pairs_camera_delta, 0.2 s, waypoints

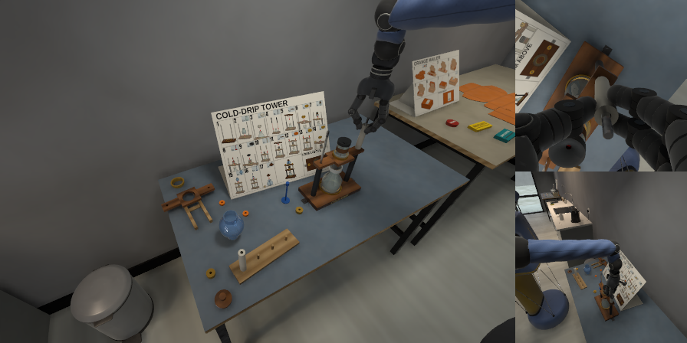R 387 -167 858, 3 74 67, 84 34 -42, 8, tips 0 -15 176, 15 15 178, -15 16 178. Base. Head -10 43. Camera 773, 0 -73 -69

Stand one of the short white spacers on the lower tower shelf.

position x=+0 y=+3 z=+2 rotation rx=+0.1 ry=+0.0 rz=+0.0 grip=-8 thumb thumb_x=+0 thumb_y=+7 thumb_z=-3 index index_x=+0 index_y=-6 index_z=-3 middle middle_x=+0 middle_y=-8 middle_z=-3 | base forward=+0 left=+0 turn_left=+0.0
